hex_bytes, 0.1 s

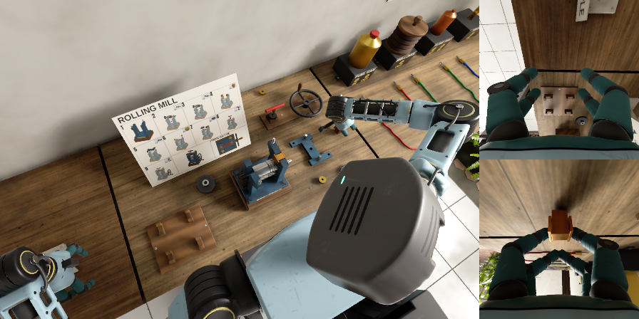R 462 863 545, 51 83 23, -42 0 91, 24, tips 18 -19 130, 19 21 131, -19 4 125, -19 -6 125. L -386 714 -5, 0 100 0, -44 0 90, 61, tips 19 39 131, 19 -39 131, -19 -39 131, -19 39 131. Base. Camera 915, 3 91 40, 100 -4 0

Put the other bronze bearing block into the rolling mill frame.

8007EF77182F801846EAB80080080080080080080080080080080080080080080080080080072B800800800800800800800800800800800800800800800
